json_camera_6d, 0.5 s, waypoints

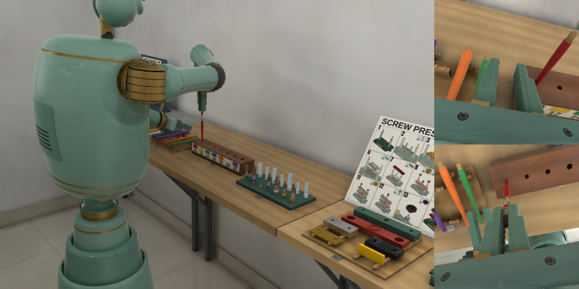R -61 -147 1796, -1 94 33, 62 26 -74, 6. L -127 -73 1848, 72 17 67, 62 26 -74, 20. Base. Camera 647, 1 -94 -33
{"right": {"position": [-0.061, -0.147, 1.796], "rotation": [0.784, -0.197, 0.589, 0.621, 0.262, -0.739], "gripper": 0.006}, "left": {"position": [-0.127, -0.073, 1.848], "rotation": [0.298, -0.951, -0.088, 0.622, 0.263, -0.738], "gripper": 0.020}, "base": [0.000, 0.000, 0.000]}

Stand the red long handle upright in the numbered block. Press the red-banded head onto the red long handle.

{"right": {"position": [-0.061, -0.137, 1.799], "rotation": [0.783, -0.193, 0.591, 0.622, 0.266, -0.737], "gripper": 0.000}, "left": {"position": [-0.127, -0.073, 1.848], "rotation": [0.298, -0.951, -0.088, 0.621, 0.263, -0.738], "gripper": 0.020}, "base": [0.000, 0.000, 0.000]}
